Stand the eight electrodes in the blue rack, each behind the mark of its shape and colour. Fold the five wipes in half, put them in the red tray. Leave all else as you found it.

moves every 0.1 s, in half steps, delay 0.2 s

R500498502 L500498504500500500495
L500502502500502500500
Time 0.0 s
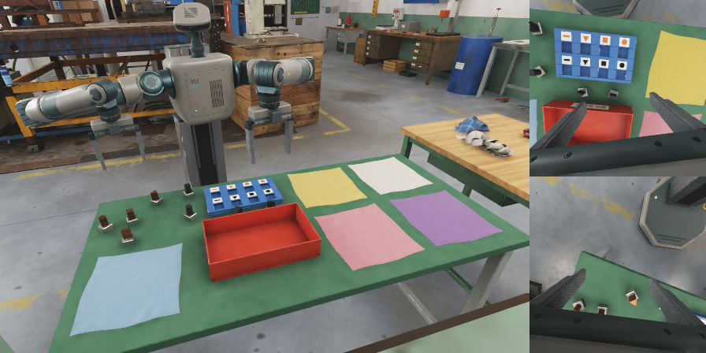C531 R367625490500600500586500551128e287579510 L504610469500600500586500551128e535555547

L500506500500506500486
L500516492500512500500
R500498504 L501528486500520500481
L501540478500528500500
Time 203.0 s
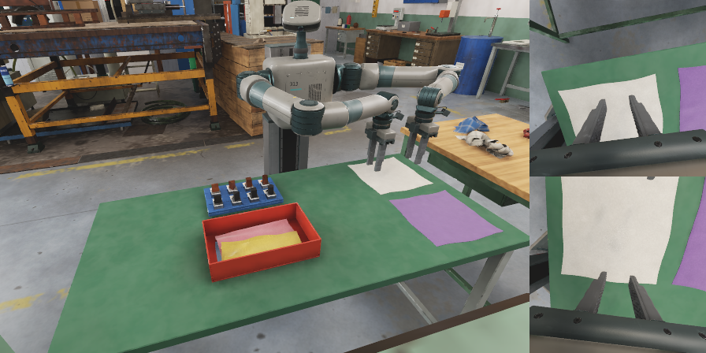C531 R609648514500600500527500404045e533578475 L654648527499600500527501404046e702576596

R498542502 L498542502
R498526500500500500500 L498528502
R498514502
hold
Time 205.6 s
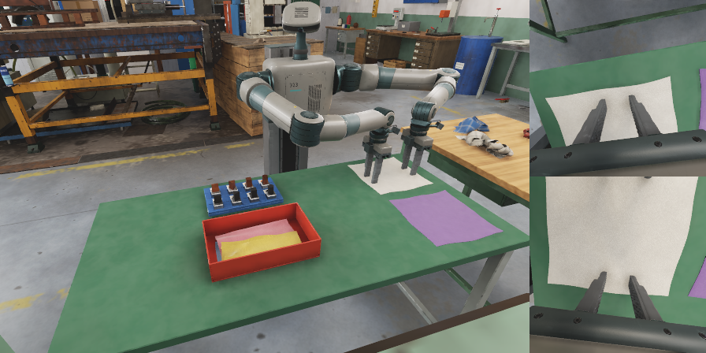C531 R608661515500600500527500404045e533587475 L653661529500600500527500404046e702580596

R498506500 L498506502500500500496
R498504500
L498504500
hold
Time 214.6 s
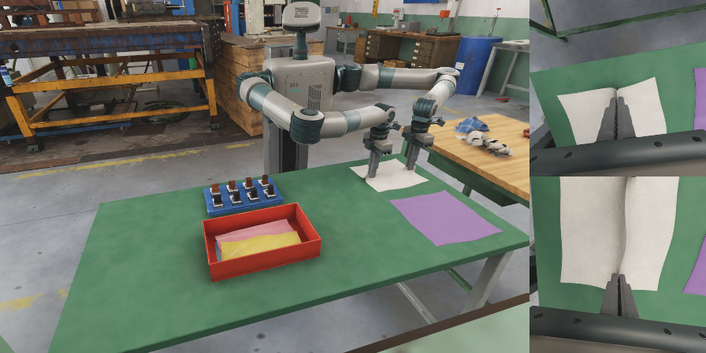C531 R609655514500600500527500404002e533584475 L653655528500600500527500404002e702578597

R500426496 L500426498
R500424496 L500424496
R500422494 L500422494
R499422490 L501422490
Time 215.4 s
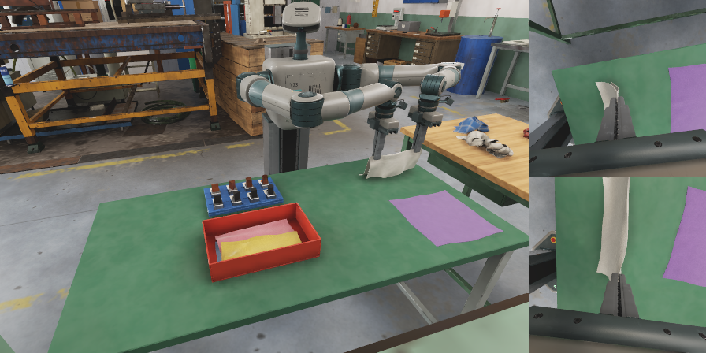C531 R609633512500600500527500404002e533571474 L654633526499600500527500404002e702573596

R506430472 L506428472e494478466
R506430472 L506428470e494476466
R506430470500498500500 L506430470500498500500e492472466
R506432472 L506432470
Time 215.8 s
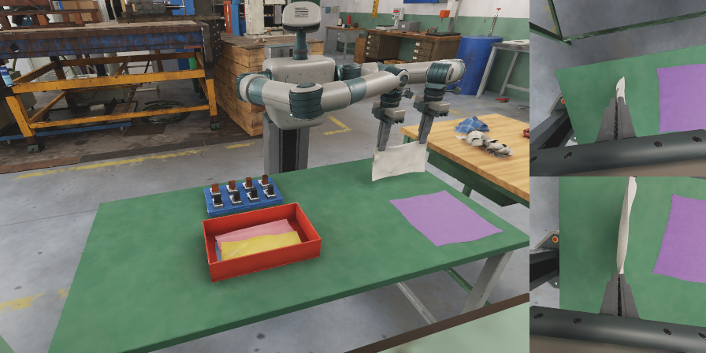C531 R611622508500600500527500404002e532565475 L656622521500600500527500404002e702568592

R507436474 L506438472500498500500
R505446478 L505446476
R505456482e500462508 L503456482
R501468488e500462508 L501466488
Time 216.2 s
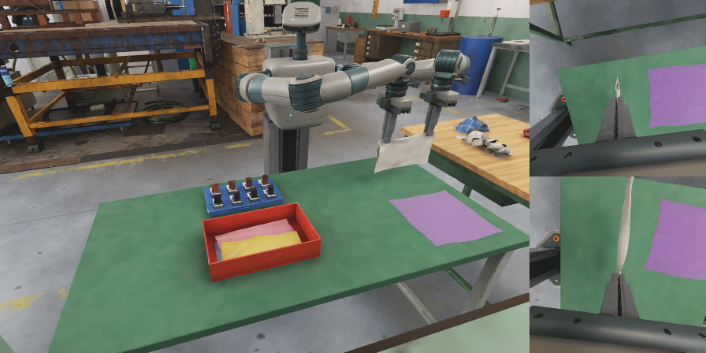C531 R612612503500600500528500404002e532558476 L657612516500600500528500404002e701564587

R500478492e494462506 L500476492
R498486496
hold
hold
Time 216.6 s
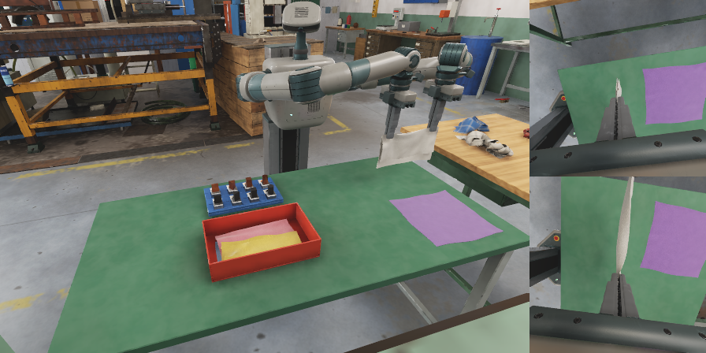C531 R613607501500600500528500404002e532552477 L658607514500600500528500404002e700561584

hold
hold
hold
hold
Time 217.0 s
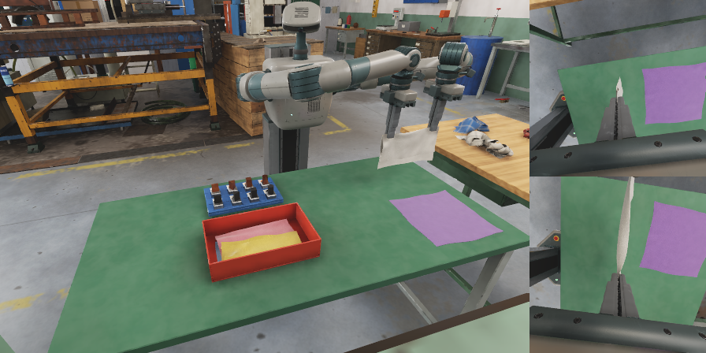C531 R613607500500600500528500404002e532551477 L658607514500600500528500404002e700561584

hold
hold
hold
B500493500
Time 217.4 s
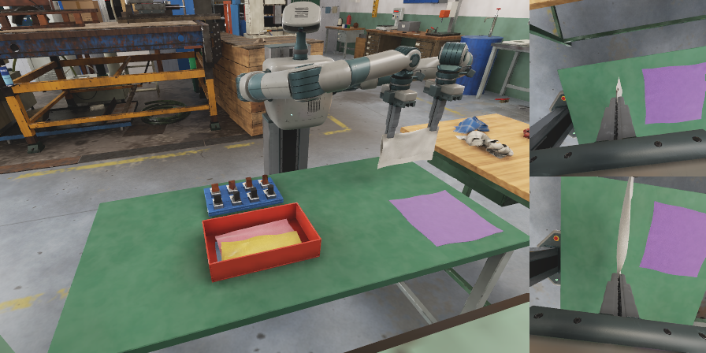C531 R613607500500600500528500404002e532551477 L658607514500600500528500404002e700561584

B501481500
B501466500
B501453500
B502443500
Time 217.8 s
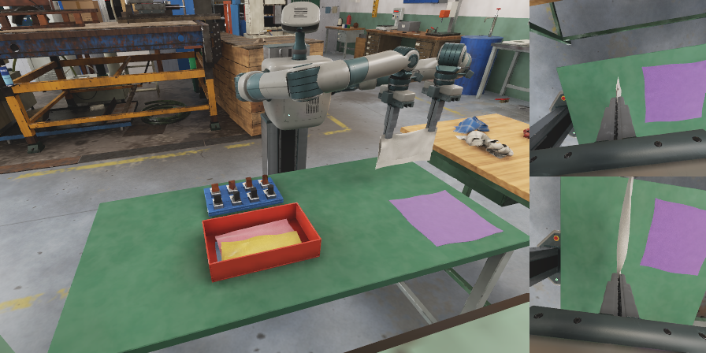C531 R609607499499600500528500404002e529551476 L654607513499600500529500404002e697561583

R494498502500498498500 B502438501
B502438501
R504500504 B502441500
B502449500
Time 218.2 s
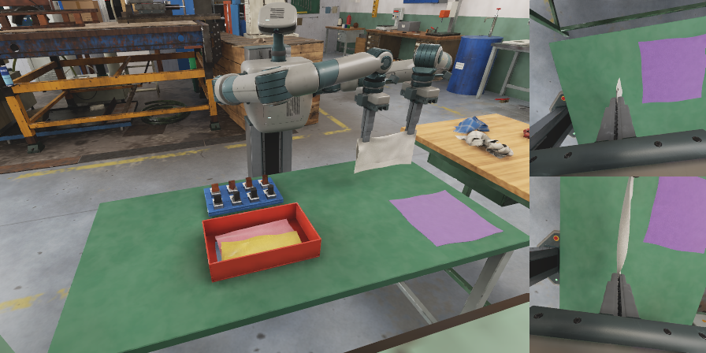C531 R585607491500600500529500404002e507551468 L630606505500600500528500404002e676561575

B501461500
B500475500
B500489500
hold
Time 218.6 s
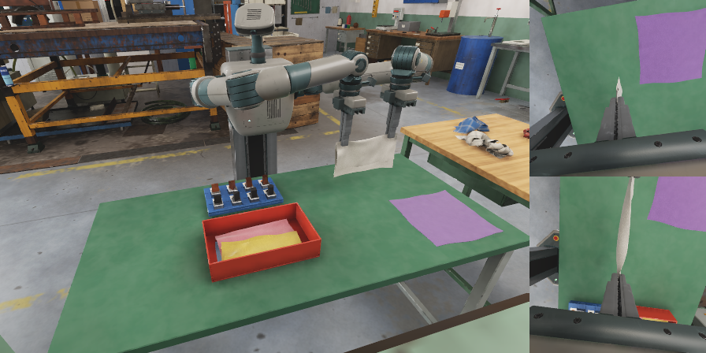C531 R567607485500600500529500404002e488551462 L611606498500600500529500404002e656561569

hold
hold
hold
hold
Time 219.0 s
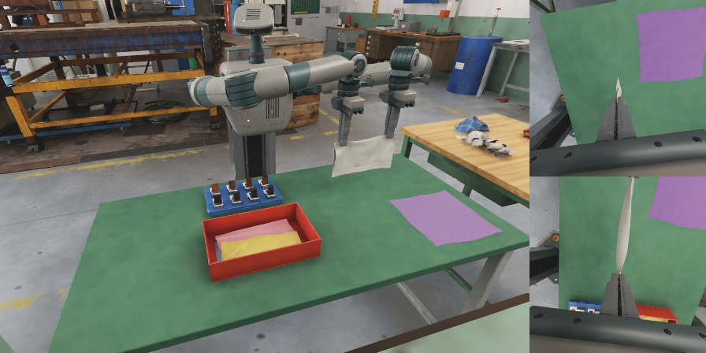C531 R567607485500600500529500404002e485551461 L612607499499600500529500404002e653561569

hold
hold
hold
hold
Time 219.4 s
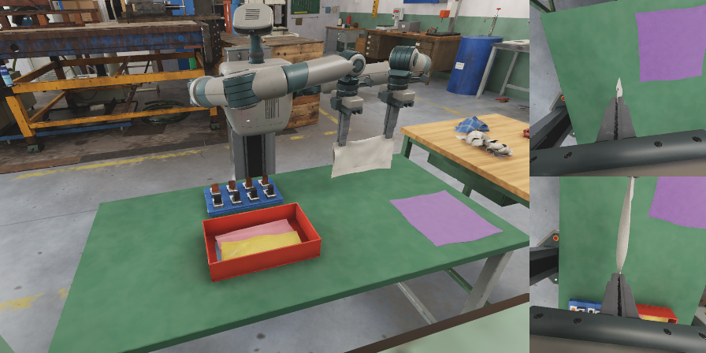C531 R566607484500600500529500404002e485551461 L611607498500600500529500404002e653561568

hold
hold
R492498496 L492498496
R488498493 L488498493500502500500
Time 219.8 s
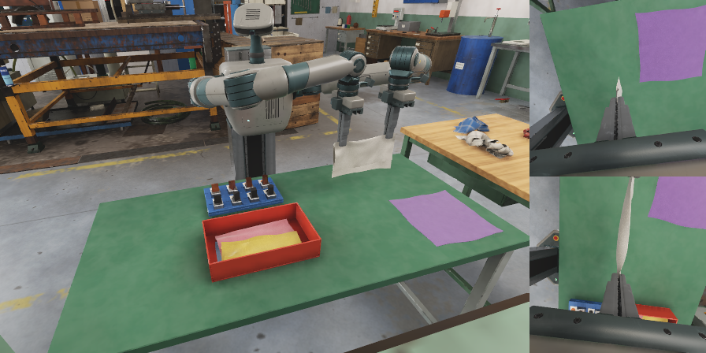C531 R566607485500600500529500404002e485551461 L611607498500600500529500404002e653561568

R475498481 L475498481
R464498472 L464496472
R447498457 L447496457
R435498446 L435496446
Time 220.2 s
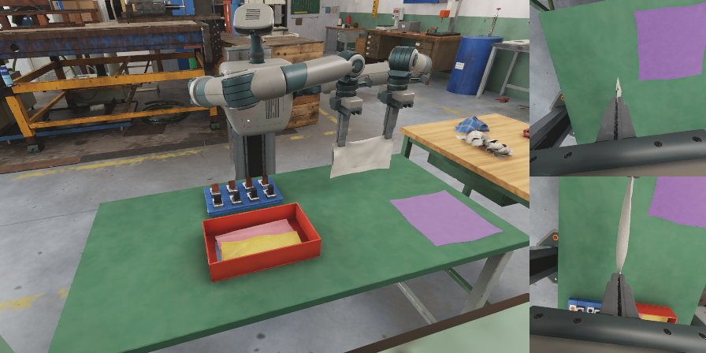C531 R564607483500600500529500404002e483551460 L609607497500600500528500404002e653561567

R422498436 L422498436
R416496429 L416498429
R412496425 L410498425498500500500e456480398
R409496423 L407496423
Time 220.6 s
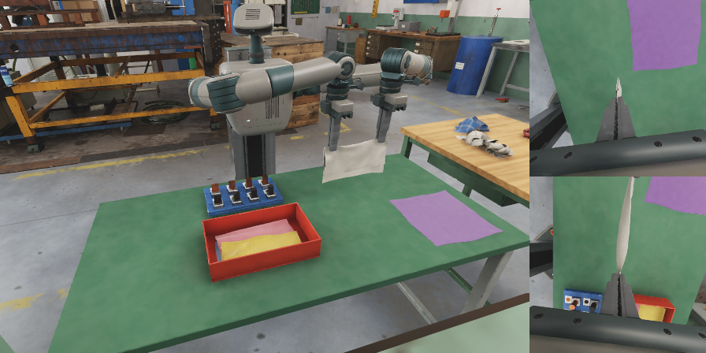C531 R555607474500600500529500404002e474552455 L599607488500600501528501404002e650559555

R409498423 L407496423
R409498423 L410496425
R409498423 L409498423
R407498423 L409498423
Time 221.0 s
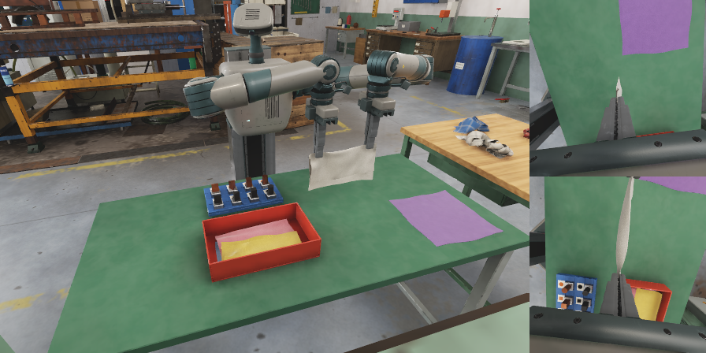C531 R541607462500600500529500404002e459553450 L586606475500600500528500404002e642556539

R408496425 L407496423
R407496423 L407496423e423490408
R409496423498502500500 L407496423e419488412
R409498423 L409498423e415488417
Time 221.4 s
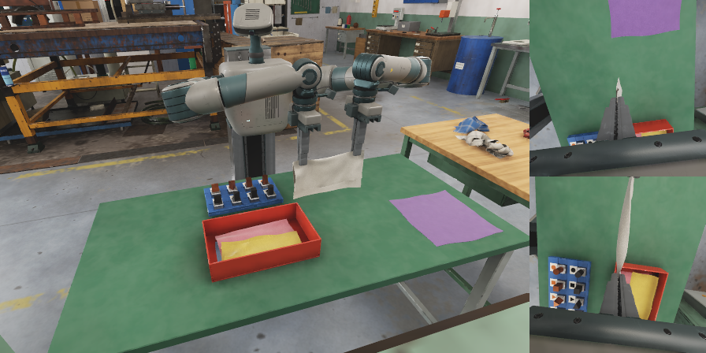C531 R527606449500600500529500404002e445555447 L572606463500600500528500404002e632554524

R409498423 L409498423e413492421
R410498425 L409498423e409496423
R409496423e428488508 L410498425e406496425
R409496423e432482510 L410498425
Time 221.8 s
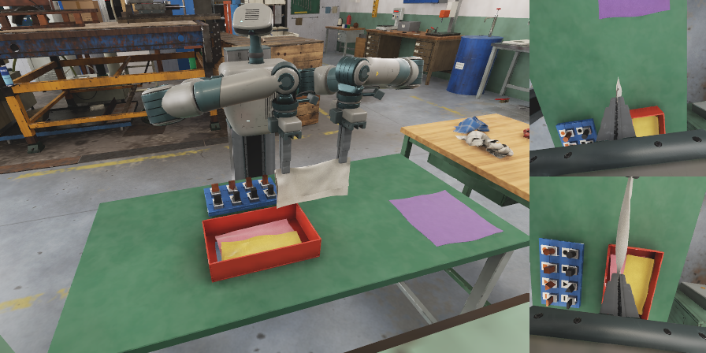C531 R513606436500600500528500404002e432556447 L558606450500600500528500404002e619552510

R409496423e435482512 L412498425
R410498425 L412496425
R411496423 L411496423
R412496425 L411498423
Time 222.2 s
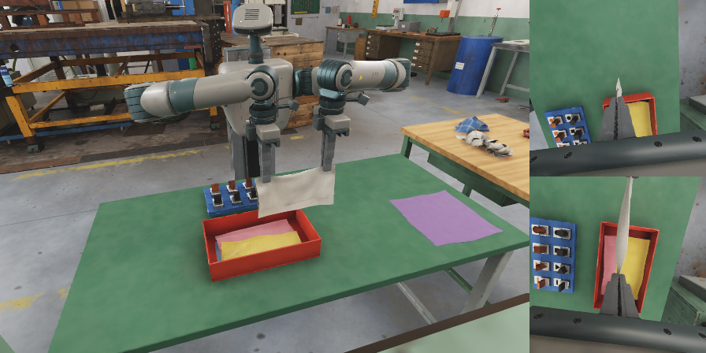C531 R499606424500600500528500404002e420554448 L544606438500600501528501404002e604551499

R414498427 L414498425
R418500429 L418500431
R424504434 L424504436
R435512444 L433512444e394508470
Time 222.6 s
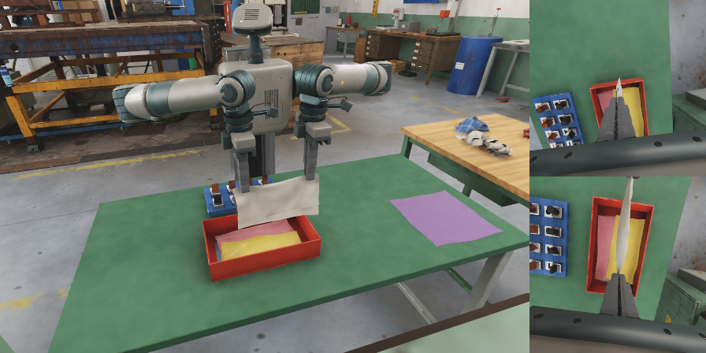C531 R485606411501600500528500404002e411555449 L530606425500600501528501404002e587551490

R452528459 L452530459
R468544474 L470544474
R485552489 L487552489
R496552498 L496550496
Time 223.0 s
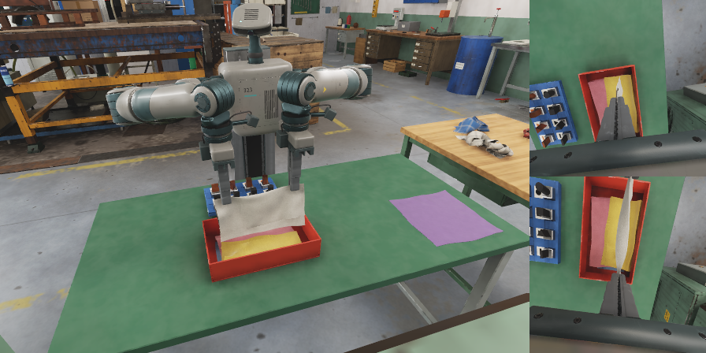C531 R474610402501600500528500404002e406558450 L519610416500600500528500404002e569553484

R500542502 L500544502
R500534502 L500534504
R500524502 L500524504
R502514502 L500516504
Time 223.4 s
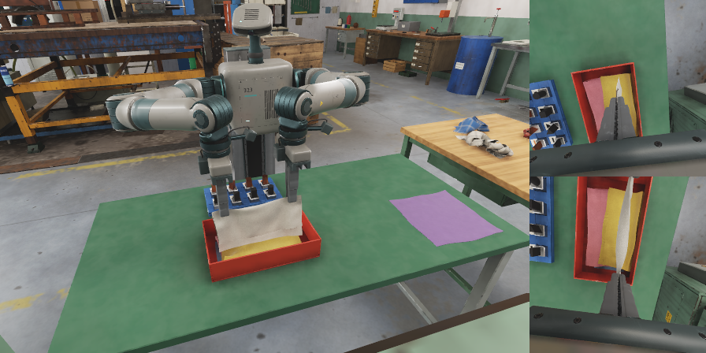C531 R474618401500600500528500404002e404562450 L518617415500600500528500404002e569558483

hold
R502502504
hold
hold
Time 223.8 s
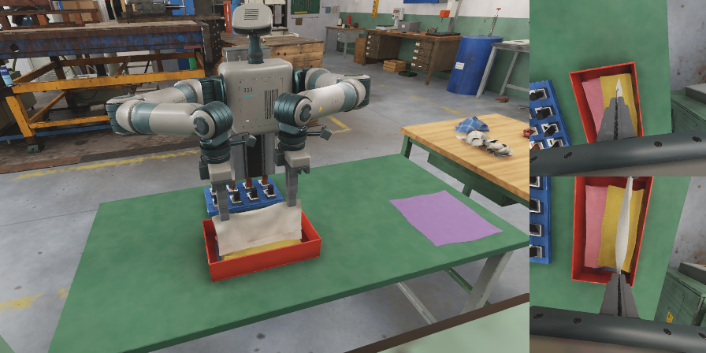C531 R474620401500600500528499404002e404563450 L518620415500600500528500404002e570559483

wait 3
R502496504 L502498504
R504496504 L504498506
hold
R504498504
hold
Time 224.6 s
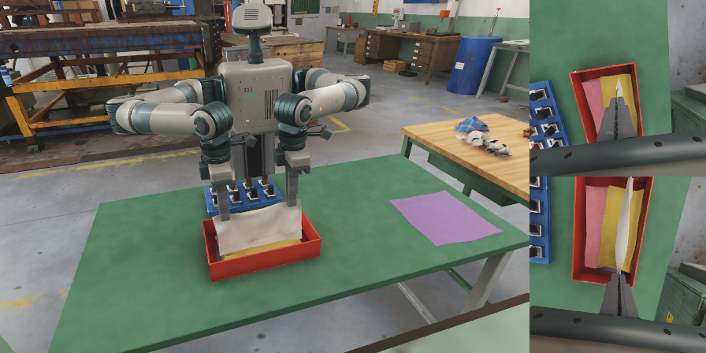C531 R474620401500600500528499404002e404563450 L518620415500600500528500404002e570559483

hold
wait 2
R502500504 L502502502
R502506504 L504506502
R502516506 L504516502
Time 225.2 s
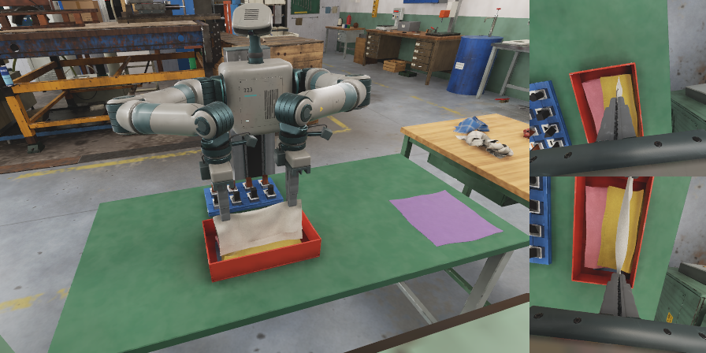C531 R474620401500600500528499404002e404563450 L518620415500600500528500404002e570559483

R502526506 L504526504500498500500
R502534508 L504536506
R501540510 L502542508e502520498
R499542514 L501544514e504522496
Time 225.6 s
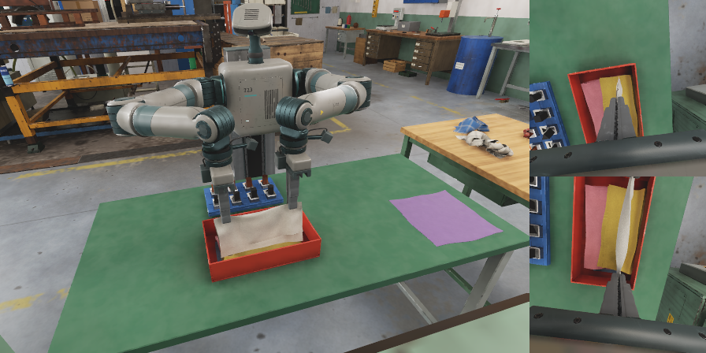C531 R474623402500600500528500404002e404564450 L519623415500600500528500404002e571561483

R497542520 L497542518
R495540524 L495540524
R494538528 L494538528
R492536531 L494538532
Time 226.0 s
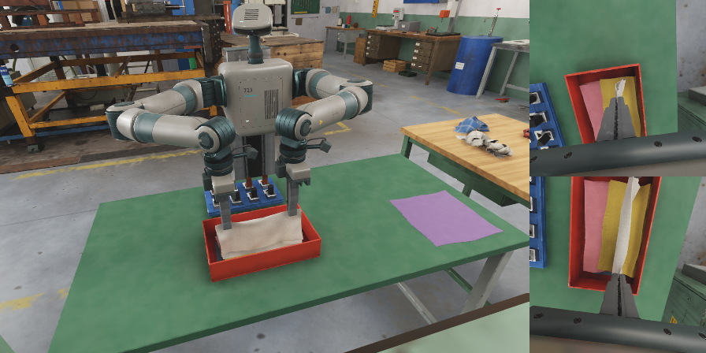C531 R474630403500600499528499404002e402568450 L519630417500600500529500404002e572564483

R492536535 L494536532
R492534535502498500500 L492534535
R492532537 L490532537
R490532537 L490532539
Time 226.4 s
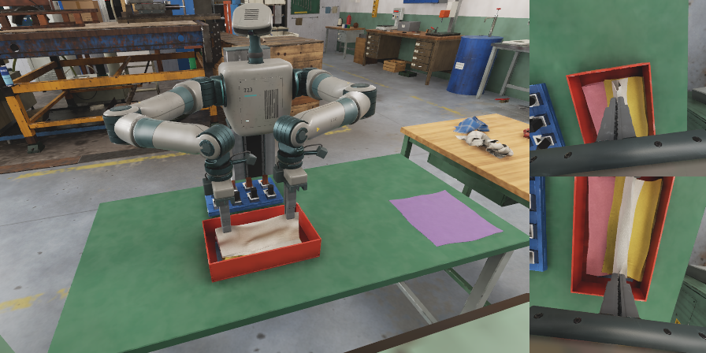C531 R473636408500600499528499404002e399571451 L517636421500600500529500404002e576567484

R492530539500500500500 L492532539
R492530539 L492530539
R492528539e480510507 L490530539
R490528541 L490528541
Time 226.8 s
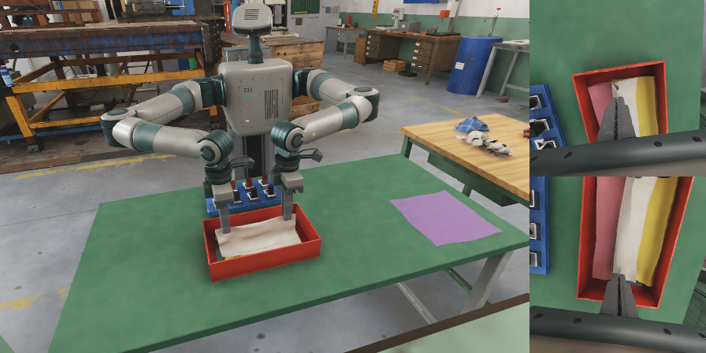C531 R471641413500600500529500404002e395574452 L516641427500600500529500404002e578571484

R488526541 L490528541e508514502
R490526539 L490524539e510510503
R492524537 L492522537
R494520530 L492520531
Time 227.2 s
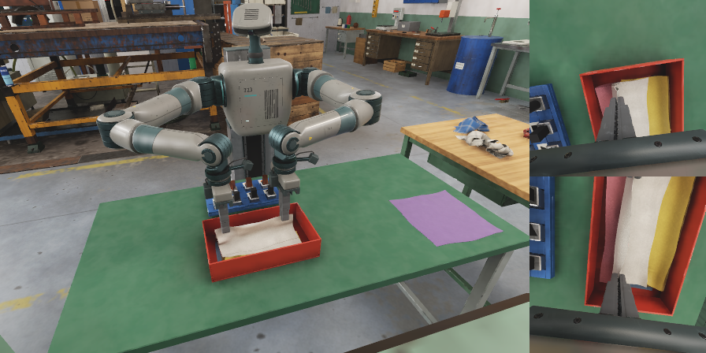C531 R469646419500600500529500404002e392576454 L514646433500600500529500404002e581573485

R495518524 L495518524
R497514518 L497514518
R497510512 L499510512
hold
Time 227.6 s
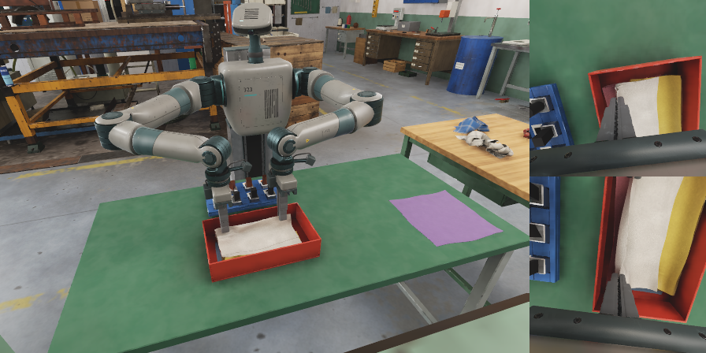C531 R468650423500600500529500404002e389577455 L513650437500600500529500404002e582574486

hold
hold
hold
R502498502500500500512 L500498502500500500512
hold
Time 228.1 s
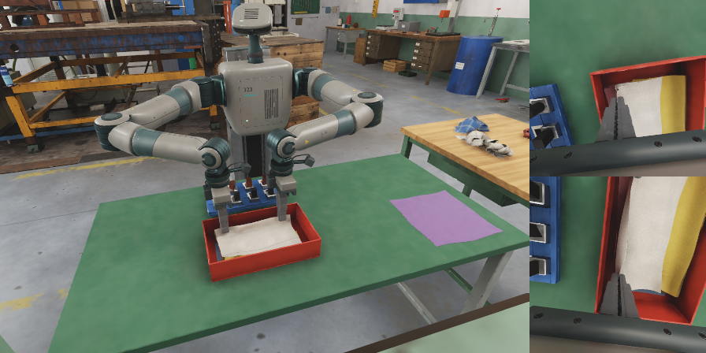C531 R468651424500600500529500404002e388578455 L512651438500600500529500404002e583575486

hold
hold
hold
hold
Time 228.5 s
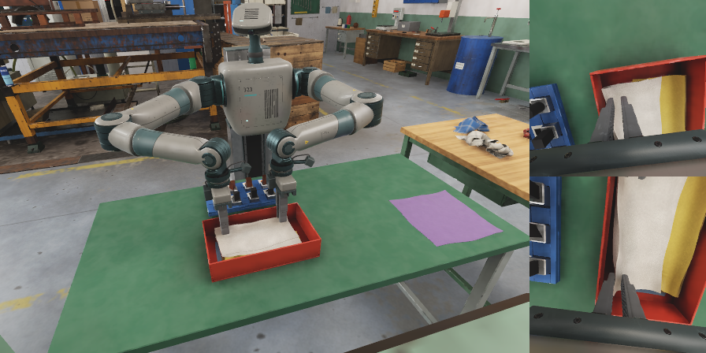C531 R468651424501600500529500404014e388578455 L512651438500600500529500404014e583575486

R500496504 L502498504
R500494506 L500496506
R500490508 L500492508
R499486512 L499486512
R499480512 L499480512
R499472512 L499472512
R499464510 L499464510
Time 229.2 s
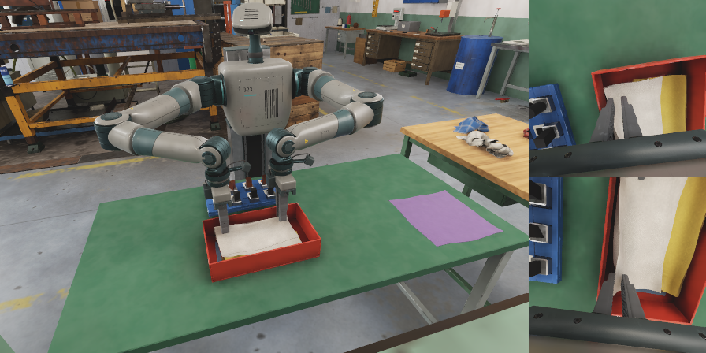C531 R468650425501600500529500404014e388578455 L512650438500600500529500404014e583575486

R500456508 L500456506
R500448504500500500503 L500448504500500500503
R500442502 L502442504
R500438502500500500507 L502440504500500500506
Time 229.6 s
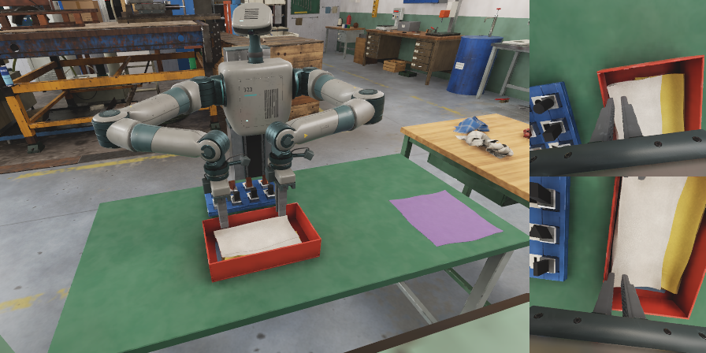C531 R467646426501600500529500404014e387576456 L512646440500600500529500404014e583572486

R500438502 L502438504e494462500
R502438502500500502505 L500440502500500500505
R502444504 L500444502
R502454502 L500454502
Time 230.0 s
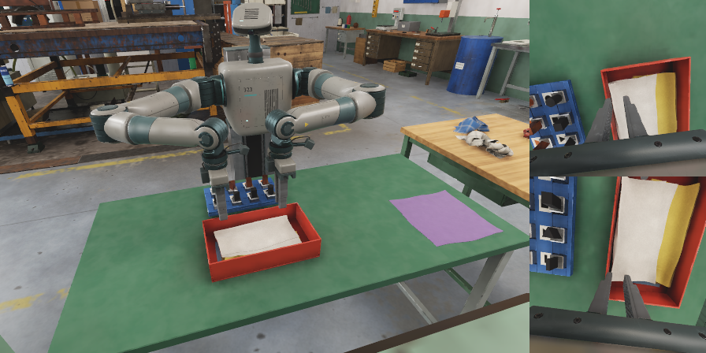C531 R467637426501600500529500404023e387572456 L512637440500600500529500404023e584567486

R502466504500500500500 L502466502
R502478502 L502478502
hold
hold
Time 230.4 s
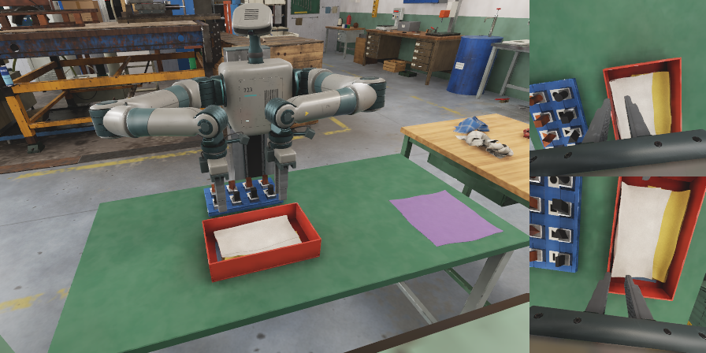C531 R467629426500600500529500404028e388568456 L512629440500600500529500404028e583562487

hold
hold
B501503500
B502512500
L502498504 B505525499
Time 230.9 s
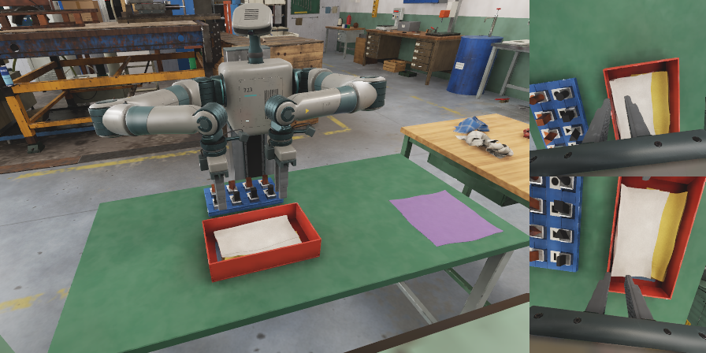C531 R467628426500600500529500404028e388568456 L512628440500600500529500404028e583562487

R506496504 B507539499
B509550499
B510558499
B512562498
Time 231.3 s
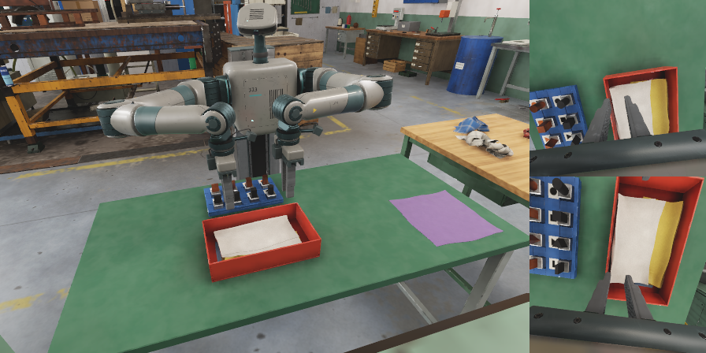C531 R475628427501600500528500404028e397568457 L520628441501600500528500404028e592562488

B512564498
B512562498
B511557499
B509550499
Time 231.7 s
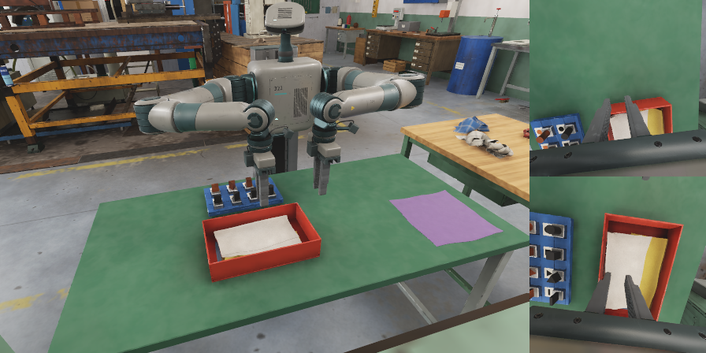C531 R501628430500600500528500404028e421568460 L546628444500600500528500404028e617562490

B507540499
B505527499
R496498502 B503513500
hold
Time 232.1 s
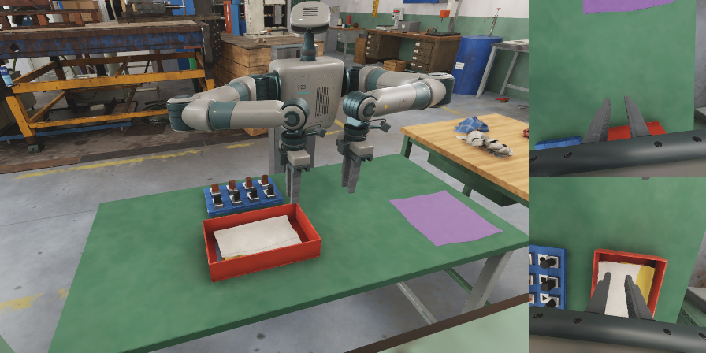C531 R523628433500600500528500404028e442568463 L567628446500600500528500404028e638562492

hold
hold
hold
hold
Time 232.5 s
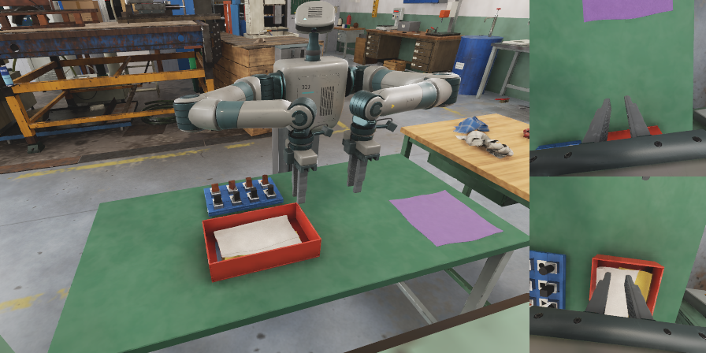C531 R525628433500600500528500404028e446568463 L570628446500600500528500404028e642562492

R514498505 L514500505
R522500507500500500503 L522500507500500500503
R547504511 L547502509
R571506514500500500503 L573506514
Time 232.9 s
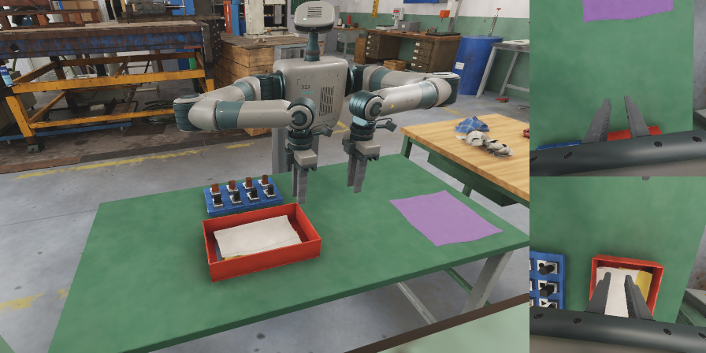C531 R526628433500600500528500404028e446568463 L570628446500600500528500404028e642562492

R597508518 L599508516
R615508521 L617510519500500500503
R624510523 L625510521e597512547
R626510525498502498503 L626512523500502500500e599508554
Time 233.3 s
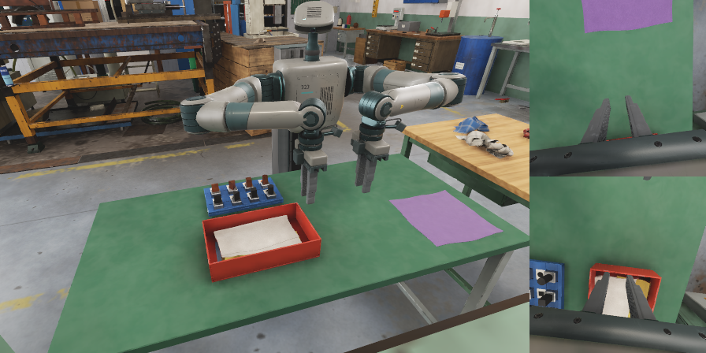C531 R534629435500600500528500404033e453568460 L579629448500600500528500404031e650563495

R626512525 L626512525
R628512525 L628512525500502500503
R628512525500502500500 L628512523
R628512525500502500503e623500487 L630512523
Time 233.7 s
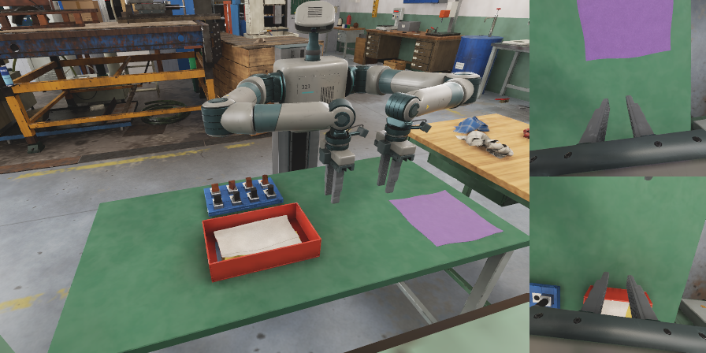C531 R554631438500600500527500404036e470569455 L599631451500600500527500404034e666564503

R628512525 L627512521
R626510525 L628510523500502498503e572510566
R626510525 L628510523e568506568
R624510525500502500503 L628510523
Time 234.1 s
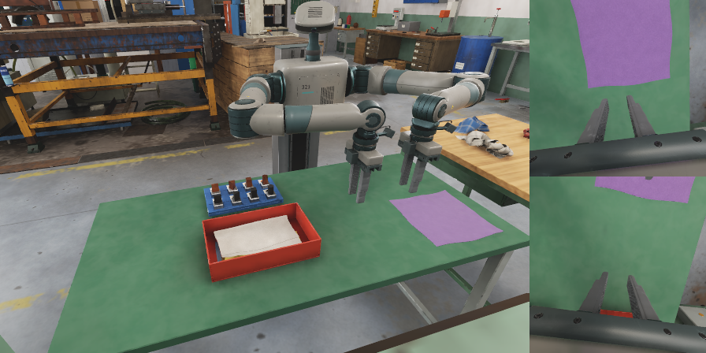C531 R574633442500600500526500403039e489569452 L619633454500600500527500404037e680567514

R626512523 L625512521500502500500
R626512523 L625512521500502500504
R626512523 L625512521
R624512523498500498503 L625512521
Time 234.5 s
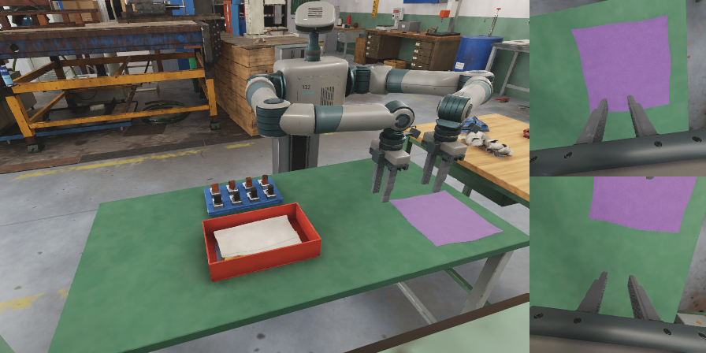C531 R594635446500600501525501403042e509570453 L640635457500600500526500403040e691568526

R622516523 L624518523e539512558
R616526523498502498500 L619526521e535512556
R597548520 L599548518
R573570516 L575568514
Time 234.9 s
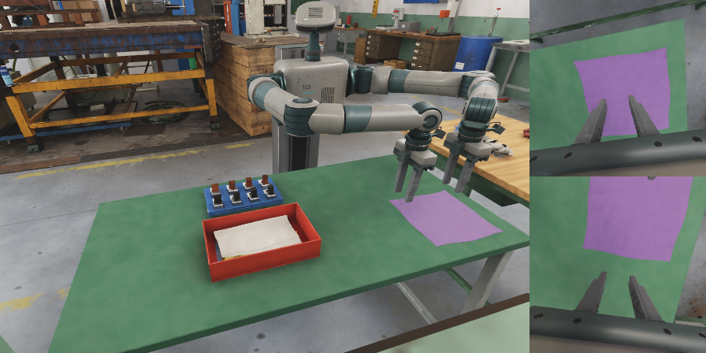C531 R617638450499600501525501403045e534571460 L662638461499600500525500403044e701571539

R545580509 L545578509
R520580503 L522580505
R506570502 L508570504
R498558502 L500558502
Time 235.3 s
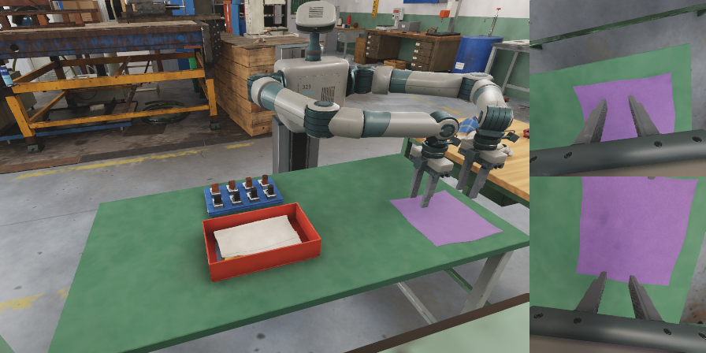C531 R628647452499600500524501403045e544576465 L674647463499600500525500403044e703574543

R498540502 L498540500500502500500
R498526502 L496526500
R498514502 L498512502
L498504502
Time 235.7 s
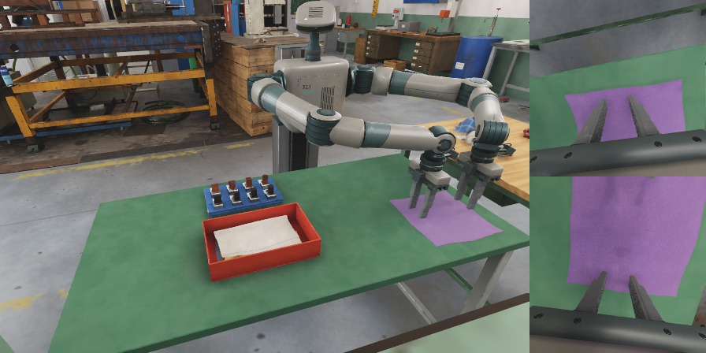C531 R629657452500600500524500403045e545583465 L675658463500600500524500403044e703580543

L498500502
hold
hold
hold
hold
